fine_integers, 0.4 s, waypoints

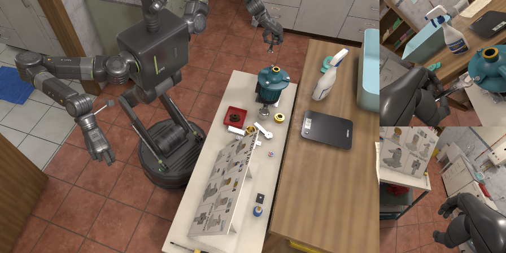R 261 -472 1045, 11 -11 -99, 98 -16 12, 35, tips 15 22 125, 24 72 126, 6 72 125, -10 40 66, -21 39 60. L 302 502 1027, 7 3 -100, -87 -48 -8, 2, tips 18 -34 106, 19 -58 109, 7 -43 69, -10 -41 62, -21 -40 56. Base. Camera 876 -569 1976, -44 37 -82, 69 72 -4
26142,-47172,104537,22852,19250,128,3535,1501,2166,12457,2364,7210,12575,625,7191,12505,-979,4012,6619,-2111,3868,5974,30218,50192,102705,-26467,15679,-659,153,1778,-3406,10592,1868,-5772,10857,657,-4346,6942,-1034,-4078,6209,-2145,-3991,5584,0,0,0

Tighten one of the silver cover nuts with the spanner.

26280,-47027,104537,22760,19309,165,3559,1518,2115,12455,2362,7215,12573,622,7118,12499,-983,4018,6616,-2084,3863,5979,30762,51055,97705,-27424,13621,-668,0,1811,-3658,10456,1919,-5384,10644,654,-4345,6932,-957,-4107,6307,-2055,-3986,5655,4,-2,-1
